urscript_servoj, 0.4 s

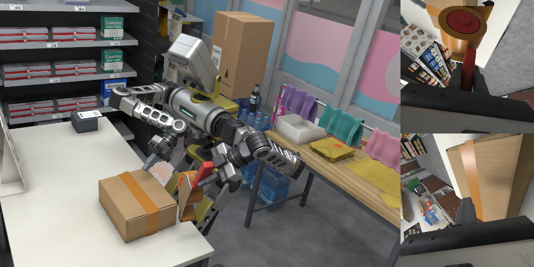R joints 98 -5 -97 116 -137 101 30, 382 107 169, 80 13 -58, -59 5 -81, 0. L joints 92 91 -58 90 -59 90 1, 404 437 327, 49 -51 -71, 27 86 -44, 22. Torso joints 329. Base. Camera 1046 1094 956, -61 -65 -46, -77 63 12
servoj([1.7078, -0.0920, -1.6911, 2.0277, -2.3891, 1.7593, 0.5172]) # right
rq_move(255) # right
servoj([1.6135, 1.5807, -1.0186, 1.5704, -1.0319, 1.5690, 0.0163]) # left
rq_move(204) # left
set_torso([0.329])
set_base([0.000, 0.000, 0.0000])

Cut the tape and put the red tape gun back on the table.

servoj([1.7101, -0.0914, -1.6876, 2.0278, -2.3866, 1.7607, 0.5157]) # right
servoj([1.6180, 1.5589, -1.0112, 1.5429, -1.0432, 1.6059, -0.0029]) # left
rq_move(255) # left
set_base([0.000, 0.000, 0.0001])
